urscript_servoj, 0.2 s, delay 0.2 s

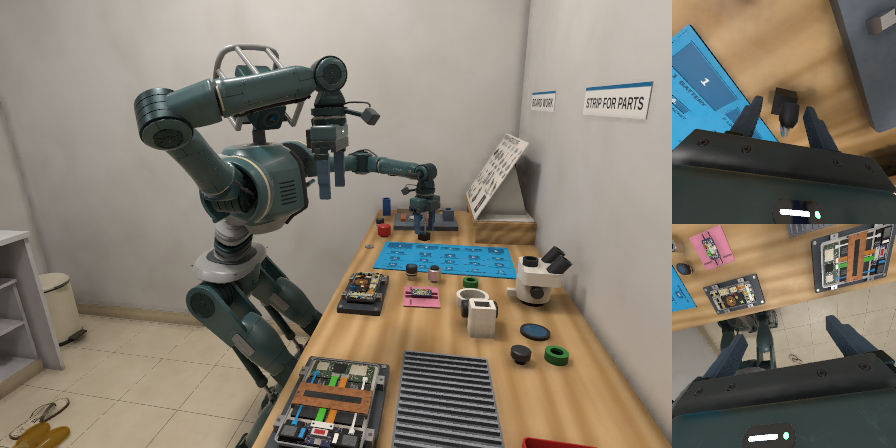R joints -2 125 28 106 -48 100 -150, 337 -343 332, 0 0 -100, 0 -100 0, 110. L joints 82 54 -86 89 -94 88 -8, 504 309 41, 0 0 -100, 69 73 0, 58. Torso joints 265. Base. Camera 530 -1083 484, -24 93 -29, 97 24 -5
servoj([-0.0382, 2.1880, 0.4886, 1.8579, -0.8455, 1.7421, -2.6196]) # right
rq_move(0) # right
servoj([1.4355, 0.9343, -1.5052, 1.5520, -1.6464, 1.5292, -0.1417]) # left
rq_move(121) # left
set_torso([0.265])
set_base([0.000, 0.000, 0.0000])

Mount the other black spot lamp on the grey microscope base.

servoj([1.4039, 0.9291, -1.5146, 1.5424, -1.6659, 1.4924, -0.1447]) # left
set_base([0.000, 0.000, 0.0001])
